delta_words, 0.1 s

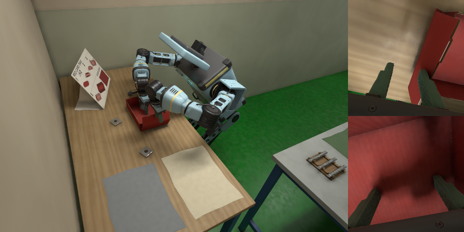R -155 873 1133, 0 100 0, -47 0 89, 90. L -38 768 918, 13 99 7, -48 0 88, 42. Base. Camera 1688, 4 63 77, 100 -6 0

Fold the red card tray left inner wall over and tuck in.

R right 1 down 11 tipaway 0 open 1 L left 5 up 2 away 22 tipaway 3 tipright 6 open 4
